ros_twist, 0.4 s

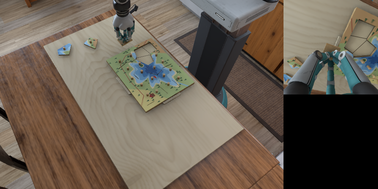R 498 -149 88, 0 0 -100, 57 82 0, 8, tips 0 -11 147, 11 -3 147, 7 10 146, -7 10 147, -11 -4 147. Base. Camera 893 624 907, -28 -45 -85, -83 55 -1

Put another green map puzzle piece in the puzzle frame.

twist: {linear: {x: -0.097, y: 0.082, z: 0.013}, angular: {x: 0.01, y: -0.01, z: -1.57}}
gripper: {position: 0.000}
thumb: {thumb_x: 0.000, thumb_y: 0.000, thumb_z: 0.000}
index: {index_x: 0.000, index_y: 0.000, index_z: 0.000}
middle: {middle_x: 0.000, middle_y: 0.000, middle_z: 0.000}
ring: {ring_x: 0.000, ring_y: 0.000, ring_z: 0.000}
little: {little_x: 0.000, little_y: 0.000, little_z: 0.000}
cmd_vel: {linear: {x: 0.000, y: 0.000}, angular: {z: 0.000}}
